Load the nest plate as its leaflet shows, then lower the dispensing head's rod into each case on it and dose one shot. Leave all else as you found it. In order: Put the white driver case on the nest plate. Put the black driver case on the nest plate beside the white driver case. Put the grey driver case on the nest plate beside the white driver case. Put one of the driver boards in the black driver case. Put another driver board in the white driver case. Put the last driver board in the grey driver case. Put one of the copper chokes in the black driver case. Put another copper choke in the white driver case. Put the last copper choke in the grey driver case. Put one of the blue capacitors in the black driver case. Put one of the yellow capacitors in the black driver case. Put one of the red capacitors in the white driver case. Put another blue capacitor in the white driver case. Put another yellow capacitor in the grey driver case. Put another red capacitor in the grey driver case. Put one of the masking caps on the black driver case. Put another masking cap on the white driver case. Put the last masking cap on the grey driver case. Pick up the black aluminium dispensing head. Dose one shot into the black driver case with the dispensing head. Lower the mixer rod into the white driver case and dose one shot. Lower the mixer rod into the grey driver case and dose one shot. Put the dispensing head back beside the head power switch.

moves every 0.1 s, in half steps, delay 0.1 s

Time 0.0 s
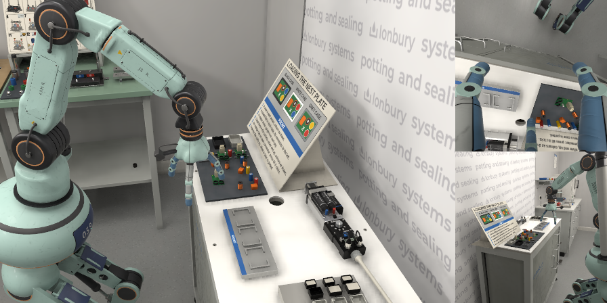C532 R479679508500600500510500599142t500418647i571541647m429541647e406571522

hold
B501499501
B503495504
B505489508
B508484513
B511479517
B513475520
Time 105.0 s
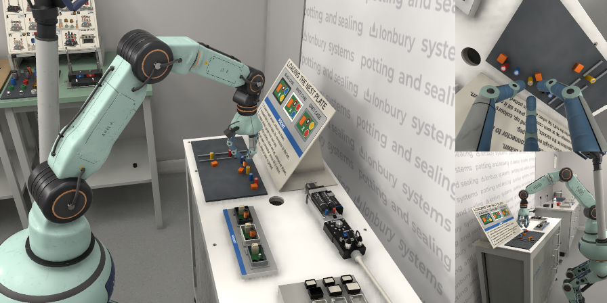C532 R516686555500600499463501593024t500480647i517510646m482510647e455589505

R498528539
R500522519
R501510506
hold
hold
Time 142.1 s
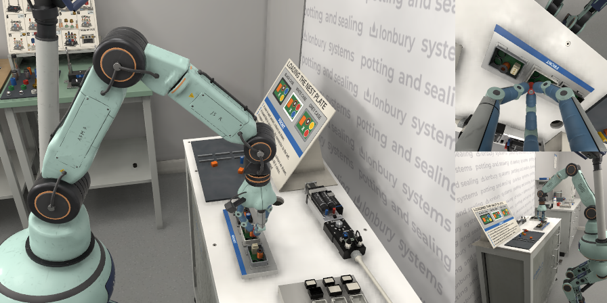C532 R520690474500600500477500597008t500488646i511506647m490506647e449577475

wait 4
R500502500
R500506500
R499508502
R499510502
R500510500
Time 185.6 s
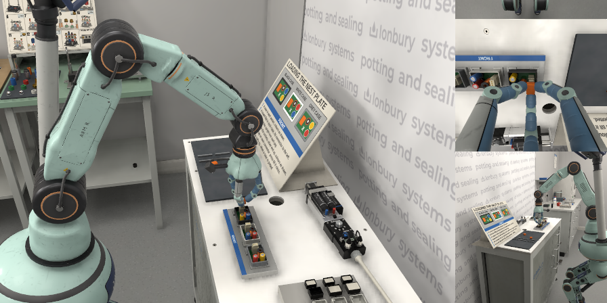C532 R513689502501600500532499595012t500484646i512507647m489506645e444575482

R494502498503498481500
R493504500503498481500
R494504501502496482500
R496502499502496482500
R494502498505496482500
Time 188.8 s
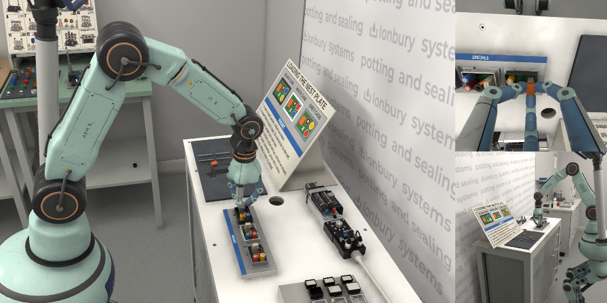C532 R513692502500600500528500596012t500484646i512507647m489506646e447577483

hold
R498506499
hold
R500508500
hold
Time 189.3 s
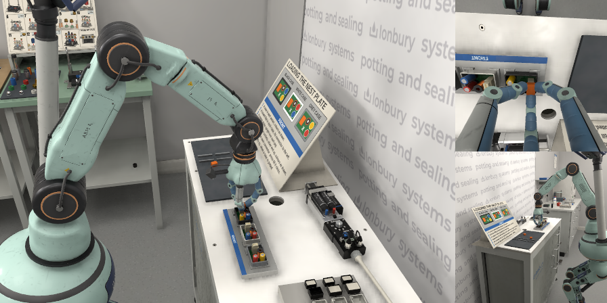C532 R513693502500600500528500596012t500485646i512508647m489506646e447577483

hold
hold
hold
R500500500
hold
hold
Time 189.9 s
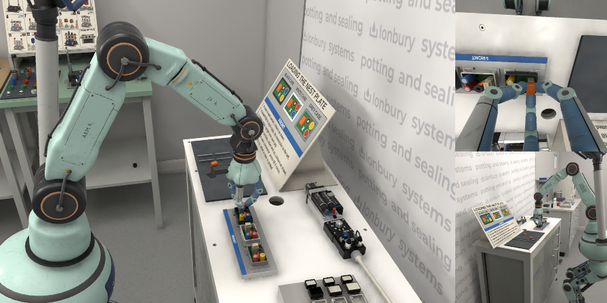C532 R513693502500600500528500596012t500485646i512508647m489506646e447577483

Rt501510495i490490493m506497497
hold
R500500500
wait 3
Rt500508496i492492495m504497498
Rt500503498i497497498m502499499
Rt500499500i501500500m499500500
Rt500497500i502501500m497502500
Rt500496500i504502500m496502500
hold
Ri503502500m497502500
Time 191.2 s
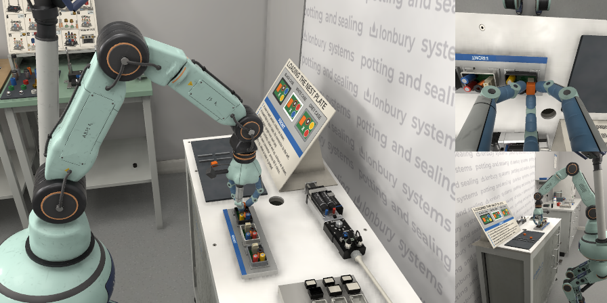C532 R513693502500600500528500596018t500481646i514509647m486508646e447577483

Ri502501500
R500498500m498502500
R500488500m498501501
R501476503
R500466514500498500500
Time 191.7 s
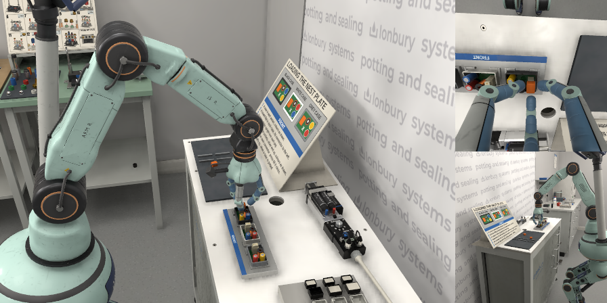C532 R513691502500600500528500596024t500480646i517511647m483510646e447576483

R501464532500496500500
R500474543500486500500
R500490548500474500500
R500498555500466500500
R501498560500464500500
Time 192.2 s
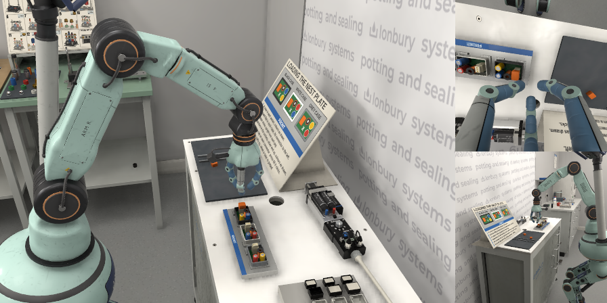C532 R513685512500600500515500599025t500480646i517511647m482510647e445576484

R501498565500464500500
R499500571502464501500
R501500575502464501500
R501500575500464500500
R501502568501466498500
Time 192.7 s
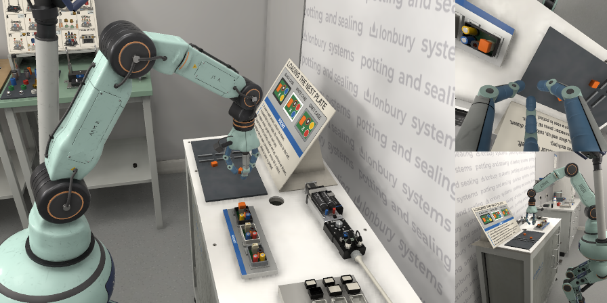C532 R513684531500600499481500598025t500480646i517511647m482510647e448579491

R500502562503466499500
R499502552502464501500
R499504545500464500500
R502504537500468500500
R501506532500474500500
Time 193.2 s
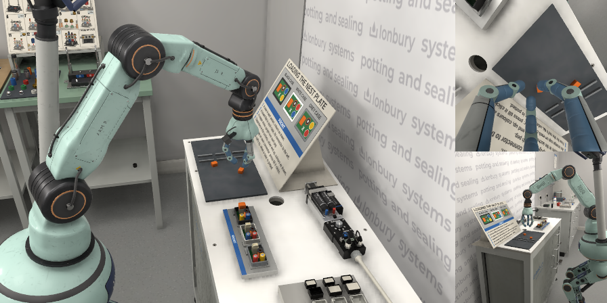C532 R513685546500600499450501586025t500480646i517511647m482510647e451583499

R499510538503482499500
R500516548
R500522540500500500500
R500526529
R501518513
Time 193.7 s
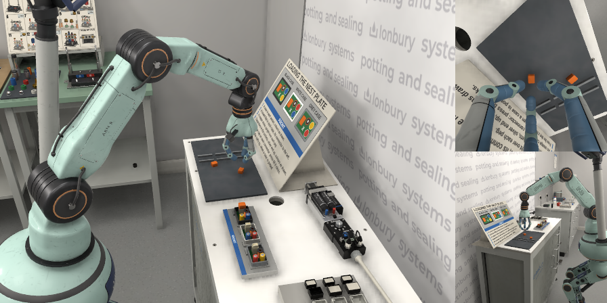C532 R513689556500600499441500581025t500480646i517511647m482510647e454588505

hold
hold
hold
hold
R501512498t500495501i504502500m496502500
R502524497500498500500
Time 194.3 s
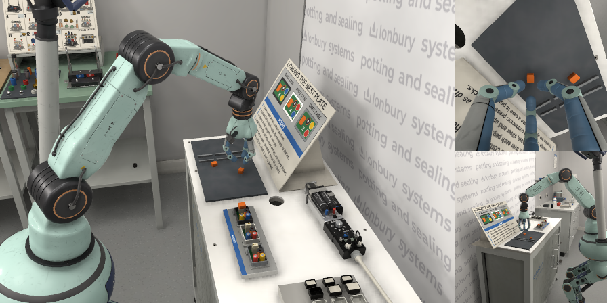C532 R513691557500600500441500581025t500480646i517511647m482510647e455589506

R502534497t500496500m497502500
R501536498
R500530500
R500522500
hold
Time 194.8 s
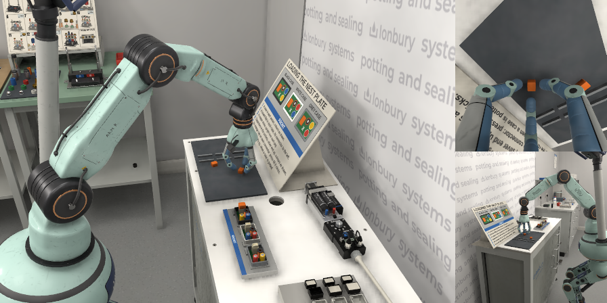C532 R513699557500600500441500580033t500475646i521513647m478512647e457592508

R500504500
hold
hold
Rt500505500i496497500m505497500
hold
Ri495497500m505497500
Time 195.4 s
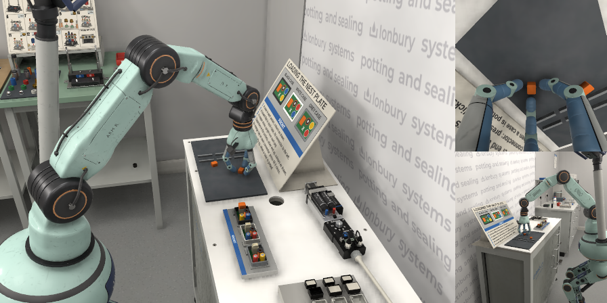C532 R513700557500600500441500580029t500477646i520511647m480511647e458592508

Rt500505500i495497500m505497500
Ri495497500m505497500
Rt500505500i495497500m505497500
Rt500505500i495497499m505497499
Rt500499500i499500499m505497499
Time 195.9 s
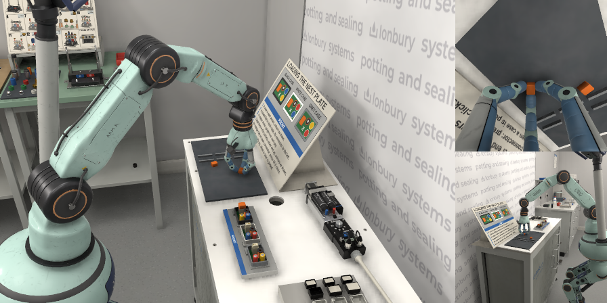C532 R513700557500600500441500580015t500483647i514508647m487507647e458592508

Rt500502499i496497498m504498498
Rt500506497i491495496m507496496
R500492500t500510495i488492493m509495494
R500474500m509495495
R500456493t500509496i490492494
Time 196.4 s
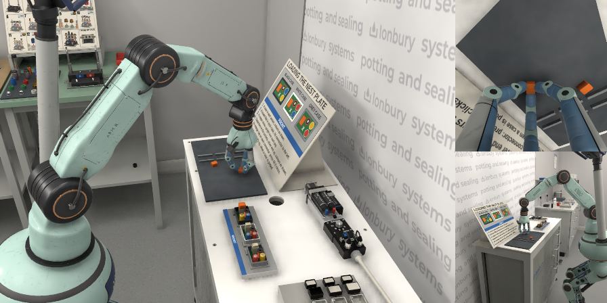C532 R513699557500600500441500580011t500484646i512508646m490505646e458592508

R500442481m508496496
R500448467500504500500
R501466451500512500500i491491494
R504482443500520500500
R503490440499528502500
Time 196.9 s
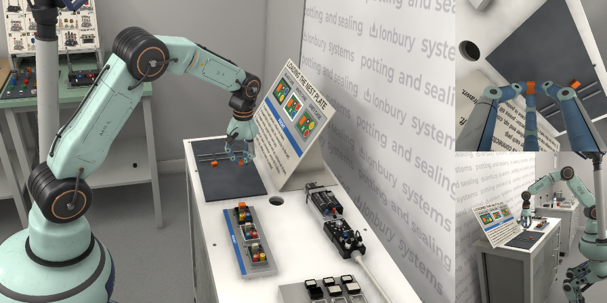C532 R514687547500600500447500585011t500484646i512507646m491505646e452584500

R503494433499534502500
R503496423500536500500
R505498412500536500500
R504498410499536502500
R504500407497536501500
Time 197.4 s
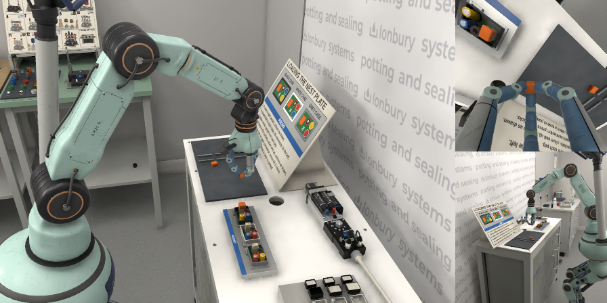C532 R515686528500600501474499597011t500484646i512507646m491505646e450580492

R504500407498534499500t500510495i491490494m507496496
R504500407498534499500
R504500407499536502500
R505500408499534502500
R505500408498534499500
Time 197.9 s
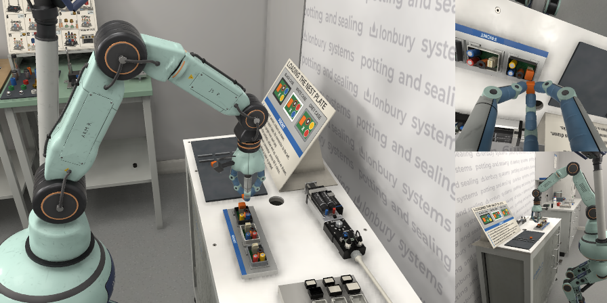C532 R516686502499600501508499600011t500484646i512507646m491505646e446576483

R504500414498532499500
R501500429499526502500
R501504451499518502500t500509496i491490494m506497497
R502514475498510499500
R501514491498504499500
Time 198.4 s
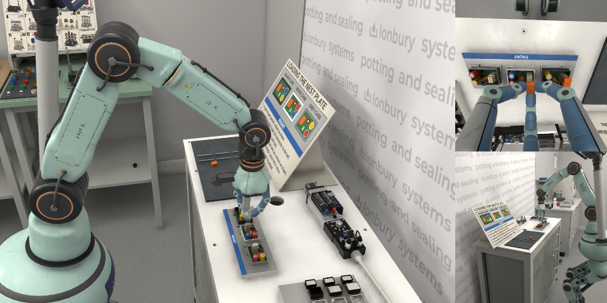C532 R516687483500600501531499595011t500484646i512507646m491505646e445575477

R501508498
hold
hold
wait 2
Ri491489494m505497498
hold
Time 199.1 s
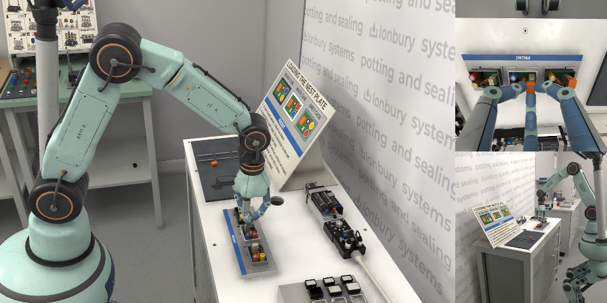C532 R517688483500600500532500595011t500484646i512507646m491505646e446576477

hold
R497500501501500496500
R496502499502502489500
R493502500504502483500
R493502500503502481500
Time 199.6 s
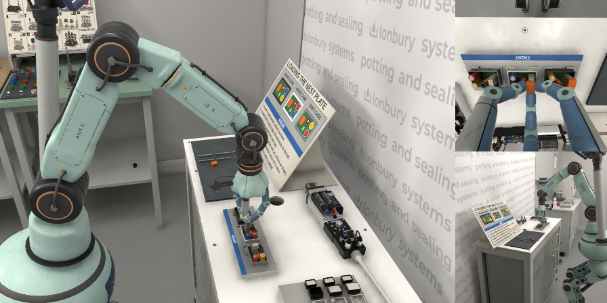C532 R516689483503600501532498595011t500484646i513506647m491505646e444575477

R494502498503500481500
R496502499505500482500
R493502500504502483500t501510495m504497497
R491502499502502482500
R494504498503502485500
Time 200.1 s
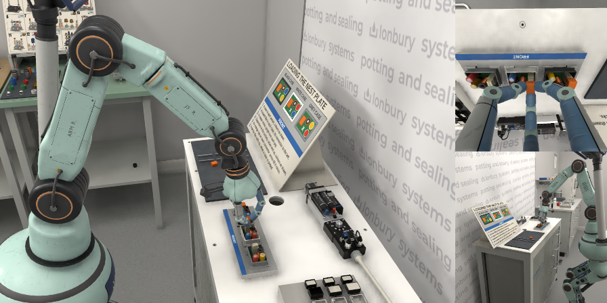C532 R515689483521598504532489594011t500484646i513506647m491505646e437571476

R498506499
R500506500t501510495i490490493m503497498
R502506501
R502504501
R506502502
